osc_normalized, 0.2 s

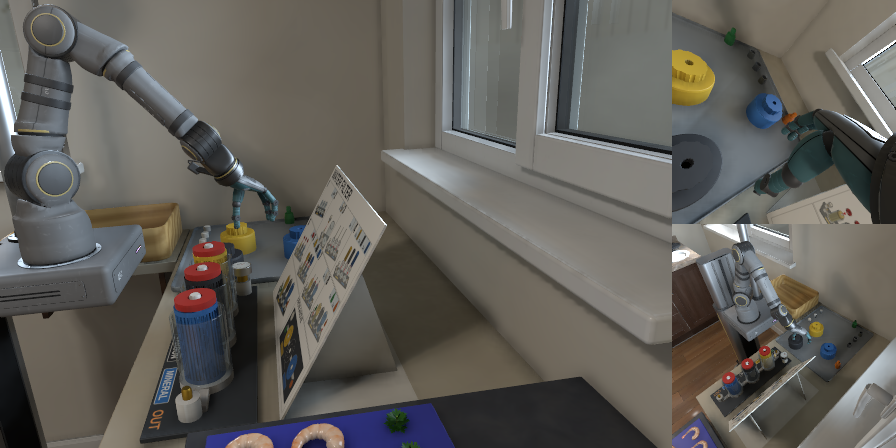R 441 80 139, -1 0 -100, 86 50 -1, 70, tips 13 -2 105, 18 81 105, 3 81 105. Base. Camera 484 -1009 449, 12 95 -29, 99 -14 -5

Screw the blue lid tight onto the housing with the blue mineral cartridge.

[0.200, 0.242, -0.078, 0.000, 0.000, 0.000, -0.74, 0.000, 0.000, 0.000, 0.000, 0.000, 0.000, 0.000, 0.000, 0.000, 0.000, 0.000, 0.000]
